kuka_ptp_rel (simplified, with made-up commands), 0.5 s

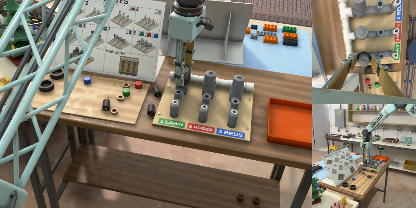R joints 35 56 79 0 45 93, 789 -535 889, 0 0 -100, -79 62 0, 53. Torso joints 177. Base. Camera -273 -190 1662, 75 -18 -63, -21 -98 3

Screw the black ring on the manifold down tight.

PTP_REL {A1 0.06, A2 0.11, A3 -0.23, A4 0.26, A5 0.16, A6 29.29}
GRIP(47.4)
